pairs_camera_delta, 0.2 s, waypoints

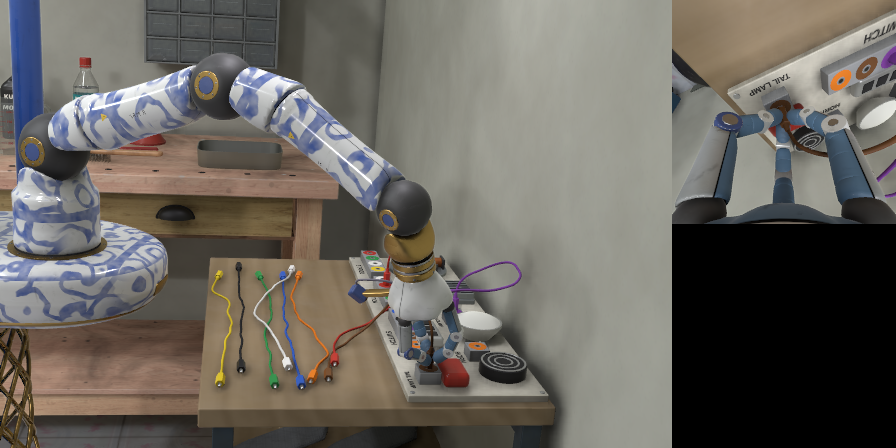R 139 194 1221, 19 86 48, 67 -47 58, 5, tips 0 -10 142, 8 7 144, -10 4 144. Base. Camera 562, 6 -96 -27

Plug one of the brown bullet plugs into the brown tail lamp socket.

position x=-1 y=+10 z=+4 rotation rx=+0.1 ry=+0.0 rz=+0.1 grip=+18 thumb thumb_x=+0 thumb_y=+23 thumb_z=-16 index index_x=-29 index_y=-18 index_z=-26 middle middle_x=+30 middle_y=-16 middle_z=-26 | base forward=+0 left=+0 turn_left=+0.0
